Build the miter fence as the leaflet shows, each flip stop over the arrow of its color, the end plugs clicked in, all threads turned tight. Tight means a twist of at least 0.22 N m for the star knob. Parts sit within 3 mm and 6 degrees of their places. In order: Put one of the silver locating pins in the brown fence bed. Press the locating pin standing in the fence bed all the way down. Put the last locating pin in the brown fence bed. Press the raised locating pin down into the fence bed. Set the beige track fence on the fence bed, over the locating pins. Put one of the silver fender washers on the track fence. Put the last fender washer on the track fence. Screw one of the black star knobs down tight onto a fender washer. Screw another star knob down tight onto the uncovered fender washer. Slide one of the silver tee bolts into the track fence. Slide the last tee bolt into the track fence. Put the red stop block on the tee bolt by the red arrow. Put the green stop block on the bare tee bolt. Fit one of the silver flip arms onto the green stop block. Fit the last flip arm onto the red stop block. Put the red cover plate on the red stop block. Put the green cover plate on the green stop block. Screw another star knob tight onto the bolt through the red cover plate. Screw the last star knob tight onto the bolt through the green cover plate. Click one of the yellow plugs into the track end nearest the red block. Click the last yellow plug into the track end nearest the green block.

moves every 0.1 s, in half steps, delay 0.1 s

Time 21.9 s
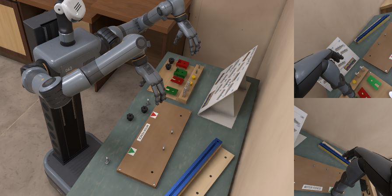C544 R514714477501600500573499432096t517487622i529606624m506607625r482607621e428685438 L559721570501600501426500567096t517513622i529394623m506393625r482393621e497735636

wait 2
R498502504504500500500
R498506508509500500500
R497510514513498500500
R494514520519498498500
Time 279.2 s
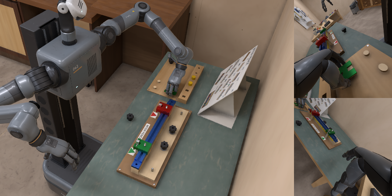C544 R429747412500600499600500491096t517487622i529606623m506607625r482607621e333734453 L551791565502600501540499592048t517487624i526423625m506423625r487460566e501713639

Lt501486498i500504499m500506499r500500497
L500486500t501486498i500506499
L500460500t501486498i499507499m500508498r500500497
L501434494r500500497
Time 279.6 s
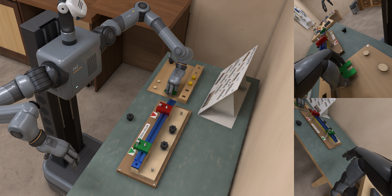C544 R429747412500600499600500491096t517487622i529606623m506607625r482607621e333734453 L551790565502600501540499591046t517485623i526423624m506423624r487459564e501713639

L500412482
L500408462502500501500r500500497
L498416438e519502485
L498432420r500500497e533518475
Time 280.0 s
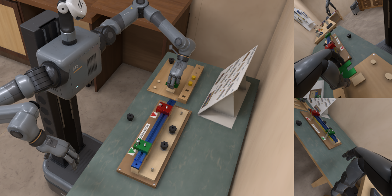C544 R429747412500600499600500491096t517487622i529606623m506607625r482607621e333734453 L551773560502600501540499592045t517485623i526423624m506423624r487459561e500708638

L499446407
L495462401
L492472394r500499498
L488482393
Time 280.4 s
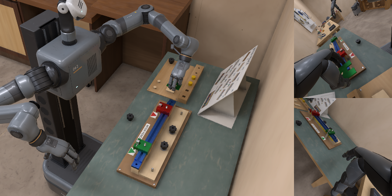C544 R429747412500600499600500491096t517487622i529606623m506607625r482607621e333734453 L550761541501600501540499592045t517485623i526423624m506423624r487459558e510714630

L485490393
L481494393r500498499
L474498394e536518426
L468500396e530510430
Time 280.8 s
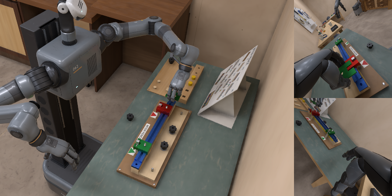C544 R429747412500600499600500491096t517487622i529606623m506607625r482607621e333734453 L547758517500600501540499592045t517485623i526423624m506423624r487458556e520722615

L465502398
L461502401
L456500403496498498500
L450502405
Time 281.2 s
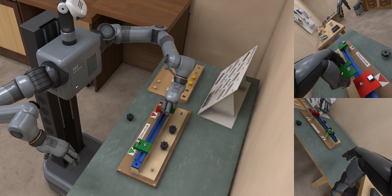C544 R429747412500600499600500491096t517487622i529606623m506607625r482607621e333734453 L540758494500600501540500592045t517485623i526423624m506423624r486457556e526725597

L447502407
L443500410e504496423
L442502412
L439502412
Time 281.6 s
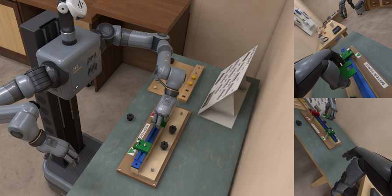C544 R429747412500600499600500491096t517487622i529606623m506607625r482607621e333734453 L528759474500600500539500592045t517485623i526423624m506423624r486457556e528725580

L437502413
L444510426
L457526444
L475532467
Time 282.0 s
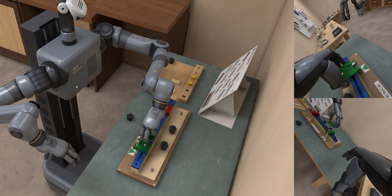C544 R429747412500600499600500491096t517487622i529606623m506607625r482607621e333734453 L515760455500600500539500592045t517485623i526423624m506423624r486457556e525725563

L490526488497500501500
L500518500
hold
hold
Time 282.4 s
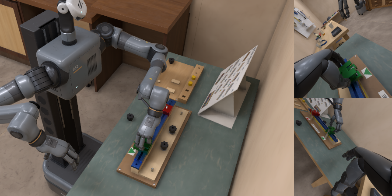C544 R429747412500600499600500491096t517487622i529606623m506607625r482607621e333734453 L512766450500600499539501592045t517485623i526423624m506423624r486457556e524728559

hold
hold
hold
L501500503498500499500
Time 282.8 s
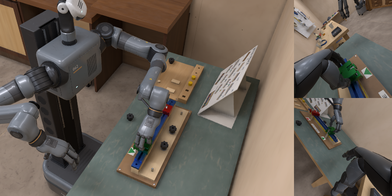C544 R429747412500600499600500491096t517487622i529606623m506607625r482607621e333734453 L512766450500600499539501592045t517485623i526423624m506423624r486457556e524728560

L498500504499500497500
L497500505499500497500
L498500504499500497500
hold
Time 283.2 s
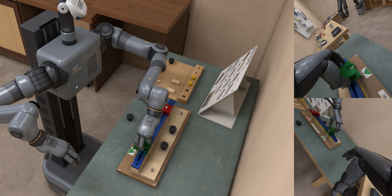C544 R429747412500600499600500491096t517487622i529606623m506607625r482607621e333734453 L512766451501600498539502592045t517485623i526423624m506423624r486457556e524728560

hold
hold
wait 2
L499500502500502500500
L500502500
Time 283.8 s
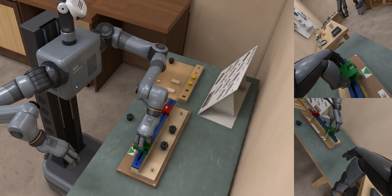C544 R429747412500600499600500491096t517487622i529606623m506607625r482607621e333734453 L512766451502600498539501592045t517485623i526423624m506423624r486457556e524728561

L500506500
L500508500
L500506500
L500506500
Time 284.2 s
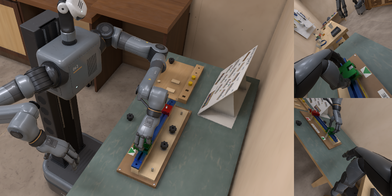C544 R429747412500600499600500491096t517487622i529606623m506607625r482607621e333734453 L512767451502600498540501592045t517485623i526423624m506423624r486457556e524729561

hold
hold
hold
L499506502
L499512502497500501500e502500505
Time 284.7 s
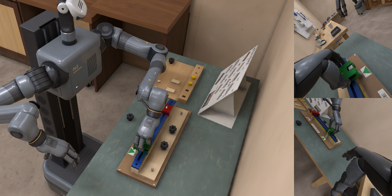C544 R429747412500600499600500491096t517487622i529606623m506607625r482607621e333734453 L512768451502600498540501592045t517485623i526423624m506423624r486457556e524729561

L500516500
L500514500
hold
L500502500
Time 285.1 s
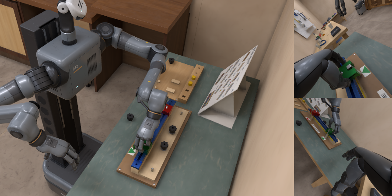C544 R429747412500600499600500491096t517487622i529606623m506607625r482607621e333733453 L512771451501600497540502592045t517485623i526423624m506423624r486457556e524730561

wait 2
Lt501493500i500503500m500504500
Lt500501500i500501500m500501500
Li500499500m500499500
Lt500501500i500498500m500498500
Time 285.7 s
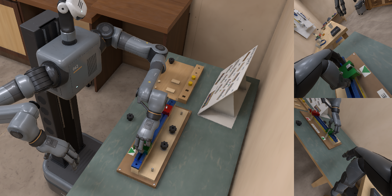C544 R429747412500600499600500491096t517487622i529606623m506607625r482607621e333733453 L512771451501600497540502592047t517486624i526423625m506423625r486457556e524730562

Lt500501500i500497500m500497500
Lt500502500i500497500m500497500
Lt500506500i501494500m500494500r500502504
Lt500505500m500494500r500501505
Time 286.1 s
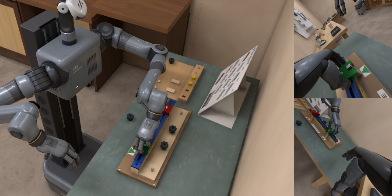C544 R429747412500600499600500491096t517487622i529606623m506607625r482607621e333733453 L512771451501600497540502592052t517488623i527419625m506419625r486457556e524730561

Lr500501505
Lr500501506
Li500499500r500501505
Lr500501504
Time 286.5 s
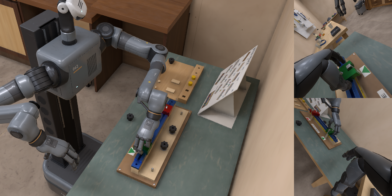C544 R429747412500600499600500491096t517487622i529606623m506607625r482607621e333733453 L512771451501600497540502592061t517492623i527415625m506414625r487459563e524730561

L500492500r500501503
L500476500
L500464500r500500501
L499464502
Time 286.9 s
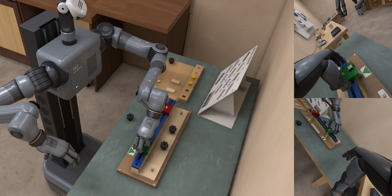C544 R429747412500600499600500491096t517487622i529606623m506607625r482607621e333733453 L512768451501600497540503592062t517493623i527414625m506414625r487460567e524729561

L499474502
L500486500
hold
hold
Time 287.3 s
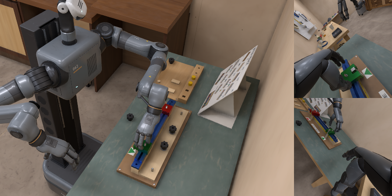C544 R429747412500600499600500491096t517487622i529606623m506607625r482607621e333733453 L512763451501600497540503592062t517493623i527414625m506414625r487460567e524727561

hold
hold
L509484518t500494500i499506500m500505500
L518470539501504498500
L531476566501508498500m500505500
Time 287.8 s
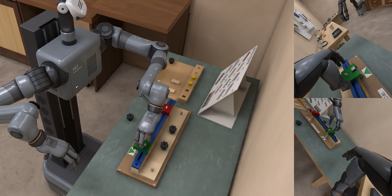C544 R429748412500600499600500491096t517487622i529606623m506607625r482607621e333733453 L513761454502600497540502591057t517490623i527417625m506416625r487460567e525727562

L542490589502508501500t500498500i500501500m500501500
L546498598501510503500t500494500i500503500m500503500r500500499
L545500600502510501500t500499500i500501500m500501500r500500499e504496588
L545500600502510501500t500495500i500503500m500504500
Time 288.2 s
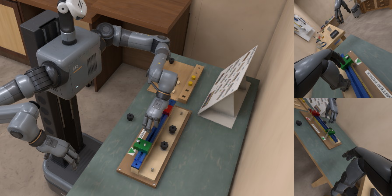C544 R429747412500600499600500491096t517487622i529606623m506607625r482607621e333734453 L522759473502600497547502588048t517485623i526421625m506420625r487460566e527727578

L543498599502510501500t500501500i500499500m500501500r500500501
L542500601502512501500r500500501
L542500603502512501500i500499500m500499500
L540500602504510502500
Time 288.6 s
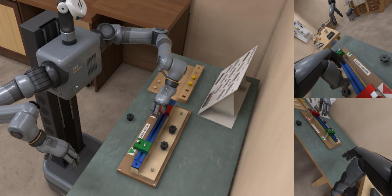C544 R429747412500600499600500491096t517487622i529606623m506607625r482607621e333733453 L531758494502600497553502584047t517485624i526421625m506422625r487460567e526726596

L540500602504510502500e478482574
L537500602502510501500e474480568
L536500604502510501500e471478566
L533502605502510501500
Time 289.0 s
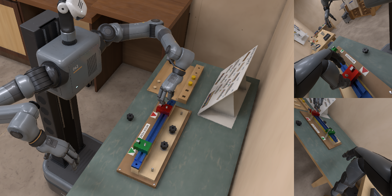C544 R429747412500600499600500491096t517487622i529606623m506607625r482607621e333734453 L539758517502600497560501580048t517485624i526421625m506421625r487460567e521723612

L531502606502510501500
L529500605502512501500
L528500607502512501500
L524500609502510501500
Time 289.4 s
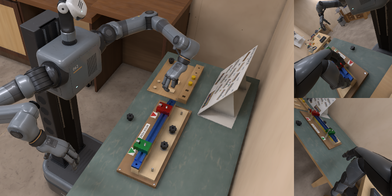C544 R429747412500600499600500491096t517487622i529606623m506607625r482607621e333734453 L545758540502600498566500575048t517485624i526421625m506421625r487460567e514718625

L521500608504510502500e462462539
L519502607502510501500
L518502608502510501500
L516500609502510501500
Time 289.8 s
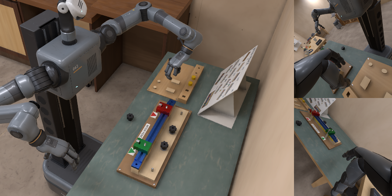C544 R429747412500600499600500491096t517487622i529606623m506607625r482607621e333733453 L549758563502600499572500570048t517485624i526421625m506421625r487460567e505710635

L514500608502510501500
L511502609502510501500
L509502608502510501500
L508502610502510501500
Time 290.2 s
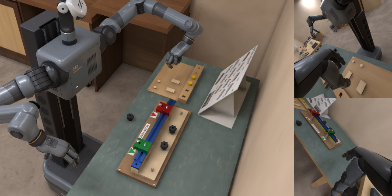C544 R429747412500600499600500491096t517487622i529606623m506607625r482607621e333733453 L552758587502600499577499564048t517485624i526421625m506421625r487460567e497702639

L507502609502510501500
L507506609502510501500
L506514607502510501500
L504528601503508499500
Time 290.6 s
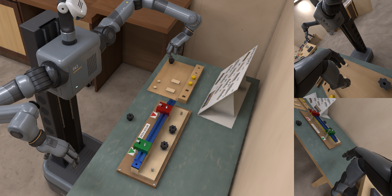C544 R429747412500600499600500491096t517487622i529606623m506607625r482607621e333733453 L553758611502600499582499558048t517485624i526421625m506421625r487460567e493696640

L501542598503508499500
L501562581502508501500
L502578562502506501500
L500576534
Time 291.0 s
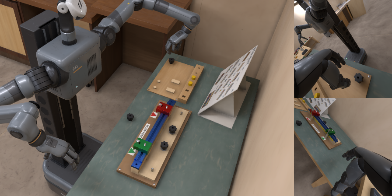C544 R429747412500600499600500491096t517487622i529606623m506607625r482607621e333733453 L554769631501600500585499553048t517485624i526421625m506421625r487460567e493697641

L500562513
L499532502
hold
hold
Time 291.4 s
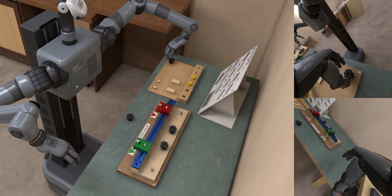C544 R429747412500600499600500491096t517487622i529606623m506607625r482607621e333734453 L554780634502600501585498552048t517485624i526421625m506421625r487460567e495703642

hold
hold
L500516500
L500532500
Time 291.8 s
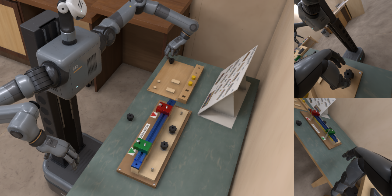C544 R429747412500600499600500491096t517487622i529606623m506607625r482607621e333733453 L554780634502600501585498552048t517485624i526421625m506421625r487460567e495703642

L500538500501502498500
L500534500
L498520499
hold
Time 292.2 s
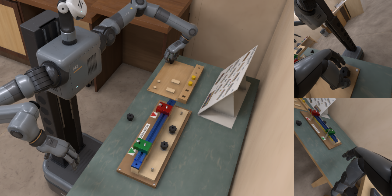C544 R429747412500600499600500491096t517487622i529606623m506607625r482607621e333733453 L554787634502600502586497551048t517485624i526421625m506421625r487460567e496707642

L500500500
L500500500
Lt500497500i500503500m500503500
Lt500495500i500505500m500505500
Lm500505500
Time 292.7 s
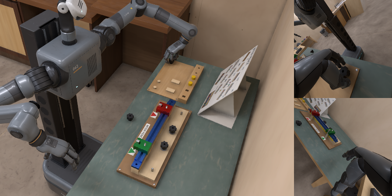C544 R429747412500600499600500491096t517487622i529606623m506607625r482607621e333733453 L554788634502600502586497551045t517484624i526422625m506423625r487460567e496707642

Lt500496500i500505500m500505500
Lt500496500i500505500m500505500
Lt500496500i500505500m500505500
Lt500496500i500505500m500505500
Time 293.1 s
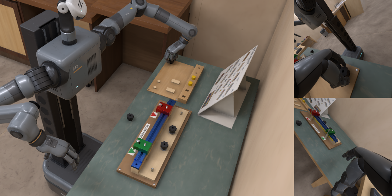C544 R429747412500600499600500491096t517487622i529606623m506607625r482607621e333733453 L554788634502600502586497551034t517479624i526429625m506429625r487460567e496707642

Lt500496500i500505500m500505500
Lt500499500i500501500m500501500
Lt501492498i500503499m500503498r500500498
Lt501484496i500506498m500506497r500500497
Lt502479495i499509498m500509497
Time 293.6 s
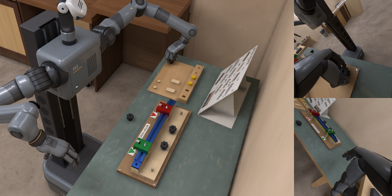C544 R429747412500600499600500491096t517487622i529606623m506607625r482607621e333733453 L554788634502600502586497551030t517478624i526431625m506432625r487460567e496707642

L500496500t501481495i499509498r500500497
L500472500i499510498m500510497r500500497
L501444498500498500500
L504420488500496500500r500500497
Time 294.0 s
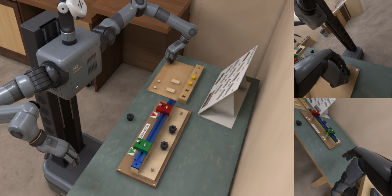C544 R429747412500600499600500491096t517487622i529606623m506607625r482607621e333733453 L554785634502600502586497551028t517475623i526431625m506432625r487460563e495706642

L505406473500492500500
L510408451500486500500
L513422430500478500500t502482495r500499497
L516440412499474502500
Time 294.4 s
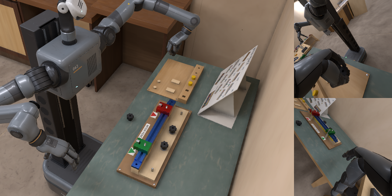C544 R429747412500600499600500491096t517487622i529606623m506607625r482607621e333733453 L555767628503600502582497557027t517475623i525431625m506432625r487460560e493698641

L516454403499472502500
L516470396500470500500
L513480392500468500500i499510497r500499499
L510488390498466499500
